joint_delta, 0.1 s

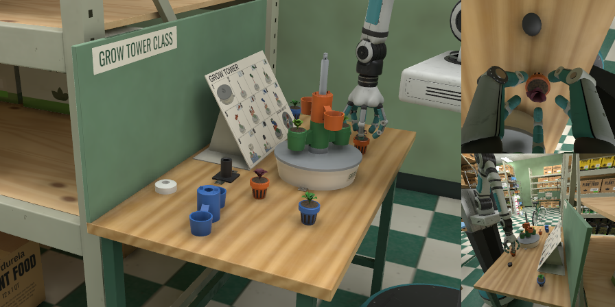R joints 13 36 138 1 7 -161, 375 -73 73, 0 0 -100, -83 55 0, 67, tips 0 -41 146, 39 -13 146, 24 33 146, -24 34 146, -40 -13 146. Torso joints 713. Base. Camera -341 1500 655, 58 -73 -37, -78 -62 2

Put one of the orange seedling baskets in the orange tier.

R499533490474473527483t500505499i493502498m496494498r504494498l508502498 B500500500
